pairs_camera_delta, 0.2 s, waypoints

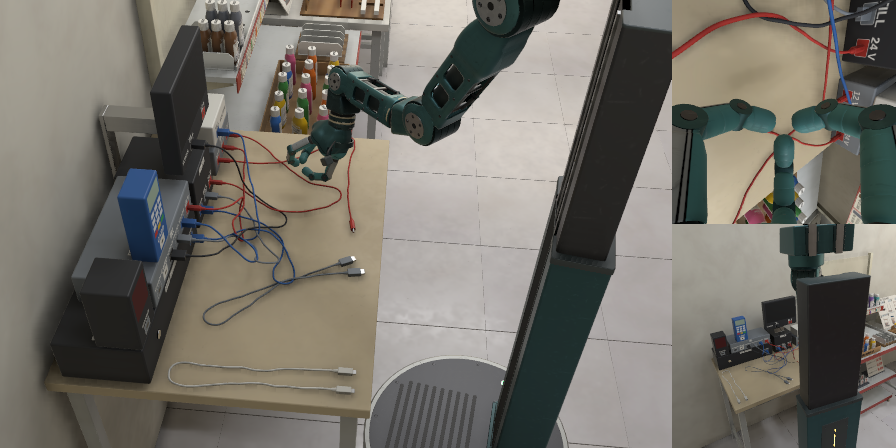R -86 -132 1797, -65 51 56, -58 -81 6, 17, tips 0 -17 136, 14 8 136, -14 8 136. Base. Camera 1220, 1 -72 -69

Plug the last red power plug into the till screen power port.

position x=+25 y=+25 z=-5 rotation rx=+3.4 ry=-10.5 rz=-17.3 grip=+1 thumb thumb_x=+0 thumb_y=+1 thumb_z=+0 index index_x=+0 index_y=+0 index_z=+0 middle middle_x=+0 middle_y=+0 middle_z=+0 | base forward=+0 left=+0 turn_left=+0.0
